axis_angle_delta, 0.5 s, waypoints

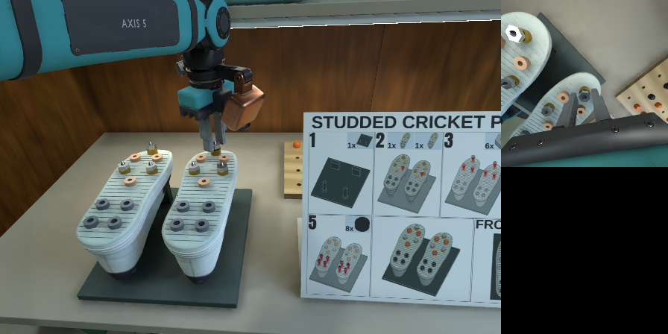R 494 -302 163, 0 0 -100, 66 -75 0, 26. Base. Camera -83 -265 478, 82 -15 -55, -21 -98 -5

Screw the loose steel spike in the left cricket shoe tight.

position: 0.0 0.0 0.0; rotation: 0.00 0.00 1.00 64.7
base: 0.0 0.0 0.0
